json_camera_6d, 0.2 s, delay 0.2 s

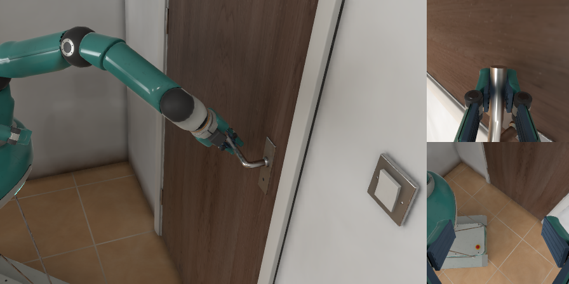R -363 -25 887, 25 8 97, 91 32 -26, 96. L 49 6 1261, 54 36 76, 69 -70 -16, 15. Camera 1779, 8 -79 -61
{"right": {"position": [-0.363, -0.025, 0.887], "rotation": [0.329, -0.944, -0.008, 0.912, 0.320, -0.257], "gripper": 0.096}, "left": {"position": [0.049, 0.006, 1.261], "rotation": [-0.479, -0.616, 0.625, 0.695, -0.702, -0.158], "gripper": 0.015}}

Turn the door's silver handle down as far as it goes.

{"right": {"position": [-0.362, -0.025, 0.888], "rotation": [0.329, -0.944, -0.008, 0.912, 0.320, -0.257], "gripper": 0.096}, "left": {"position": [0.049, 0.028, 1.272], "rotation": [-0.494, -0.448, 0.745, 0.638, -0.769, -0.040], "gripper": 0.000}}
